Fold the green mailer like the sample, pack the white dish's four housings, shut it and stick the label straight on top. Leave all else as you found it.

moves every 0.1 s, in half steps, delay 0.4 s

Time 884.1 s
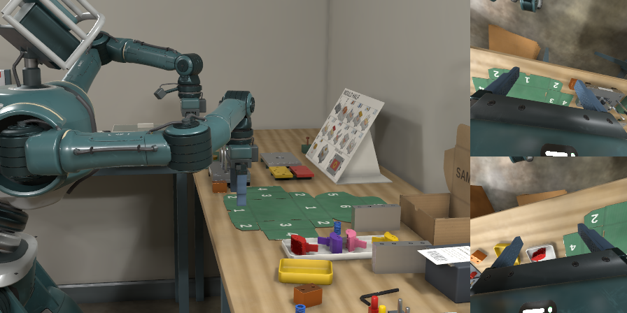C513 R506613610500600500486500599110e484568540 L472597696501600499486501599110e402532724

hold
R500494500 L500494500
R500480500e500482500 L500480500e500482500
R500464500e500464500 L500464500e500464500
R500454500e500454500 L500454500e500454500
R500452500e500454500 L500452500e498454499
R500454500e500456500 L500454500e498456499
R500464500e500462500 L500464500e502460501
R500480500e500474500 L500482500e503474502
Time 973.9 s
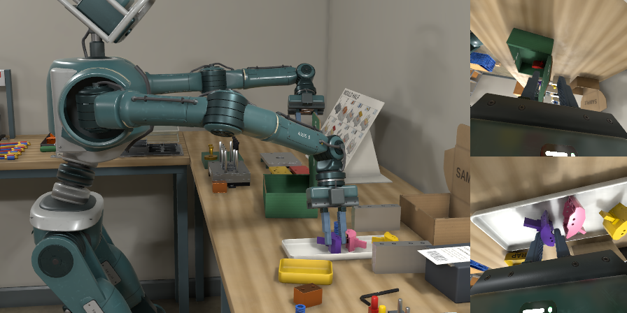C513 R562637600506594466598500518023e499558580 L557600736500577437600502502036e484559754

R470416571506454492500e483444473
R457426599506444490500e485446484
R450448615506444492500e494462502
R452468623506446492500e503478518
R458476629506448492500e511482534
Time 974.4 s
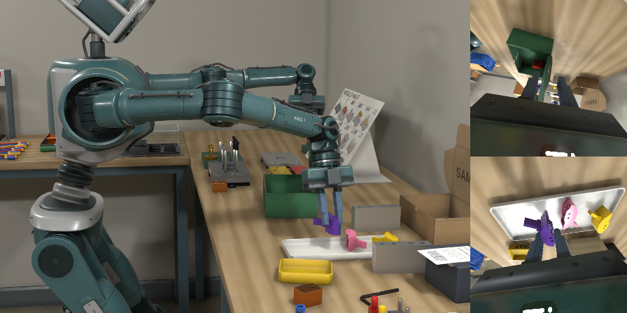C513 R559624606512594469595497530023e498553577 L557600736500577437600502502036e484559754

R462482633504448496500e518488553
R470486635502450498500e522492569
R476492635498450500500e524498581
R482492636498450500500e521502591
R482494637496448500500e515502597
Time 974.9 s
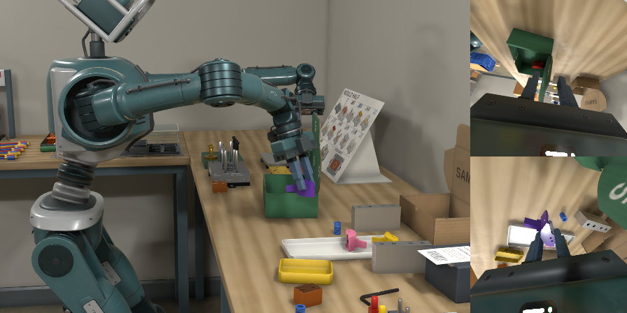C513 R547612638532594486568488572023e497543579 L557600736500577437600502502036e484559754

R484496636494448500500e509506602
R486500636492448500500e503514606
R486508636492444500500e497522608
R490536622490440500500e491534600
R495558598490442500500
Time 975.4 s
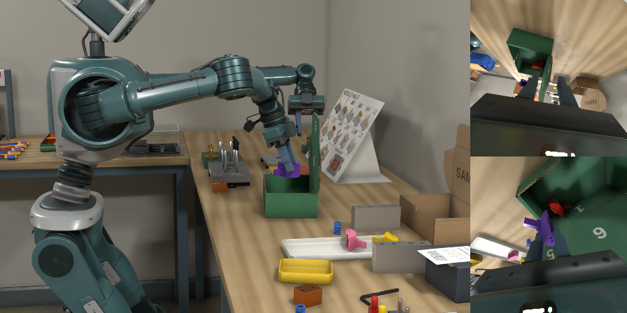C513 R541610675535594499527490596023e502542602 L557600736500577437600502502036e484559754

R500544556494462500500
R501516518
hold
hold
hold
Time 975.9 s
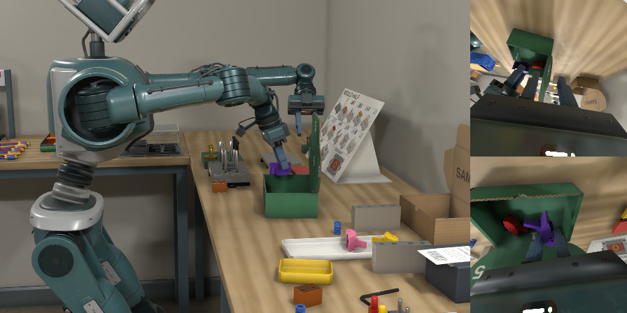C513 R538617705533594508480499598023e501550629 L557600737500577437600501502036e484559754

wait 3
R502500498
hold
R500500498
hold
hold
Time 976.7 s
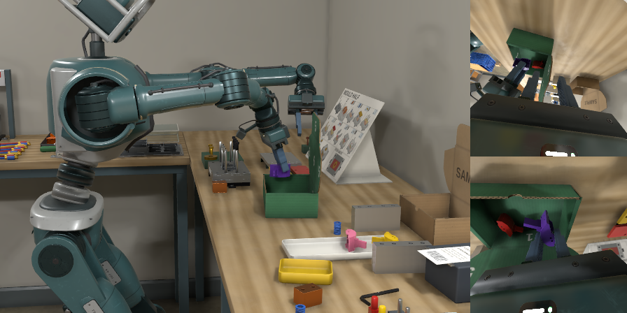C513 R538619707532594509474499597023e501551631 L557600736500577437600502502036e484559754

R504536502500498500500
R508570504
R508578504500498498500
R508562502500498498500
R506542500
R504526500500500500511
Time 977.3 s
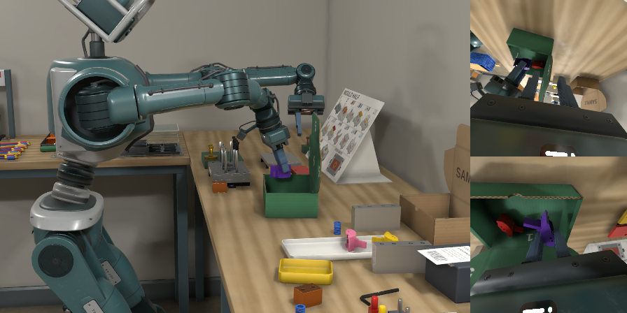C513 R539621707532594509474499596023e501553631 L557600736500577437600501502036e484559754

R500512502
R500504502e498496502
hold
hold
R500498500
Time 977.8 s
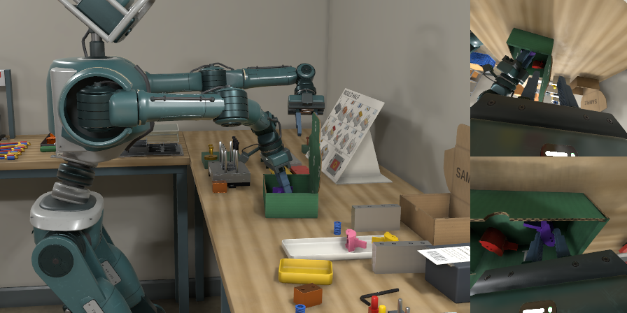C513 R541636707533594510473500596025e500563634 L557600736500577437600502502036e484559754

R498490500
R496464498
R494436490500504500500
R497420458498528502500e507442470
R502420420496552502506e507434454
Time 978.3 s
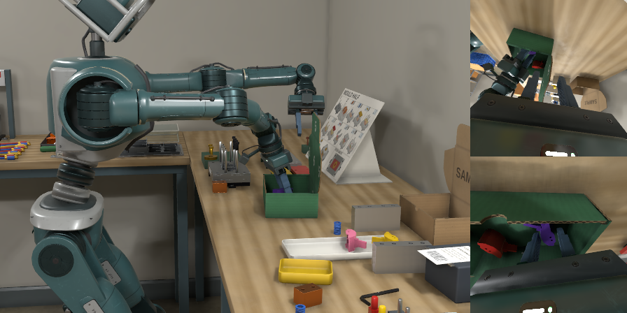C513 R541637707533594510473500596034e500562634 L557600736500577437600502502036e484558754

R510440386494560502500e510448436
R512462368496560504500e511464418
R510474358498558502500e507470406
R506478358500554500500e499470398
R504480358504552500500e491476390
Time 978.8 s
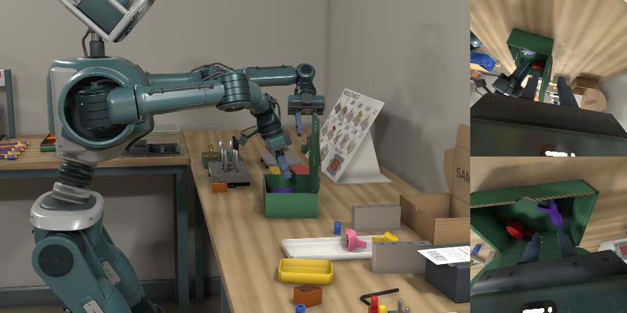C513 R540621699533594502492501600035e502551627 L557600737500577437600502502036e484559754

R506478360508552500500e484482385
R524476365510556504500e479492397
R544476371510564510500e480500423
R568488384506570514500e493512466
R583504397502574516500e508524508
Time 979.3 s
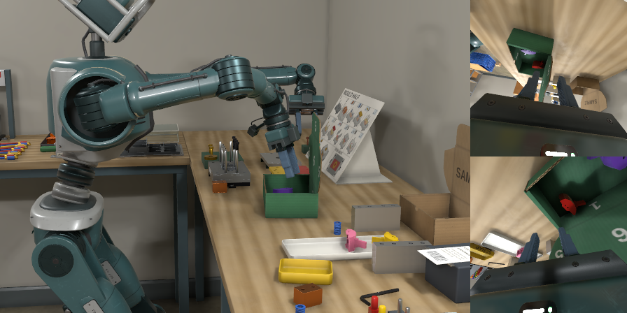C513 R542612662529595486542501591040e502542601 L557600737500577437600502502036e484559754

R587524401502576514500e515536528
R583542403502578506500e519548537
R569572414500576496500e519562537
R550594434496566490500e517566539
R527572463494542492500
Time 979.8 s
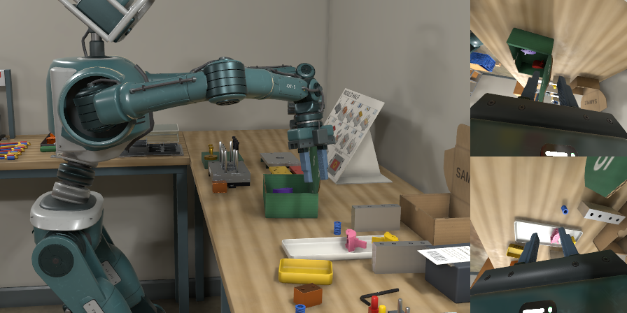C513 R556608629510598480586502550040e500543586 L557600736500577437600501502036e484558755

R510528488
R502504500
hold
hold
hold
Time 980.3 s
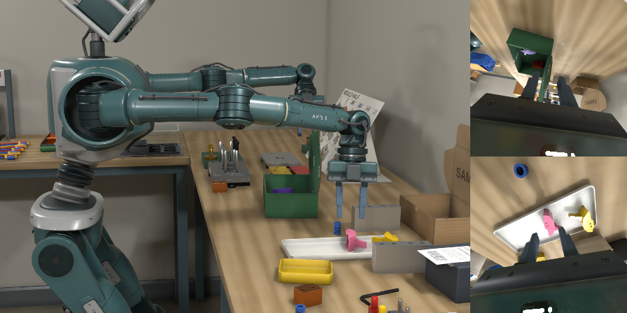C513 R571626609497598478600501491040e504558595 L557600736500577437600502502036e484558755

hold
hold
hold
R502500502
hold
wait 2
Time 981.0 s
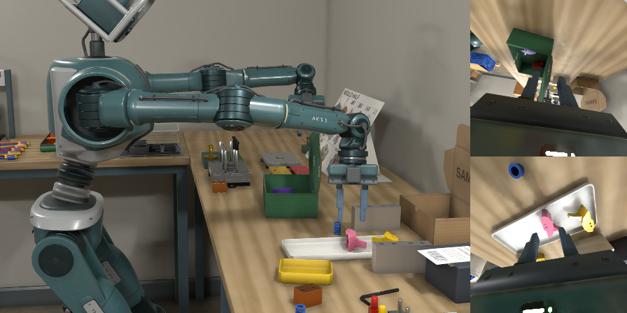C513 R572626609498597478600500491040e504558595 L557600736500577437600502502036e484558754

R498528498
R498554496
R498556496
R500538496500500500480
R500520496
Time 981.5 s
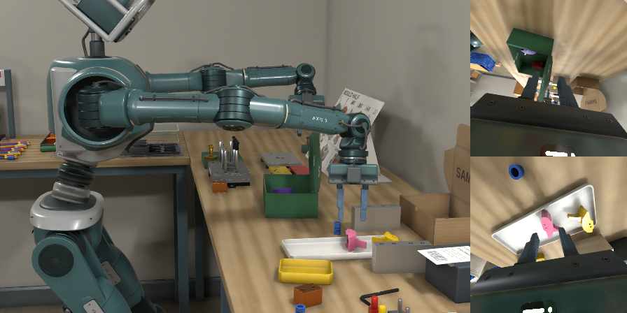C513 R572626609498597478600500491040e504558596 L557600736500577437600502502036e484558754

R500508498
R500502500
hold
hold
R500500500500500500496
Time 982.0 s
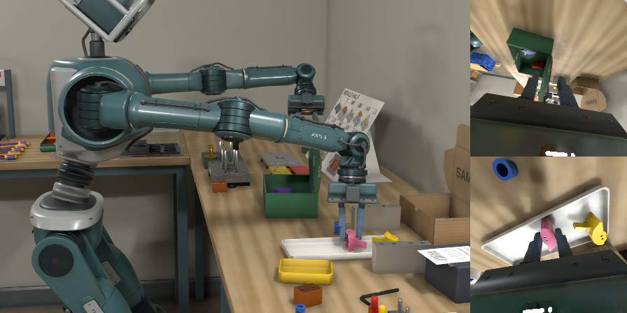C513 R571637608498597477600500491027e504565597 L557600736500577437600502502036e484558754

R500494502
R500484502
R502466502
R500450508502494500500
R491418524502466506500
R481392543502432510500e493428478
R466390567500414514500e490426488
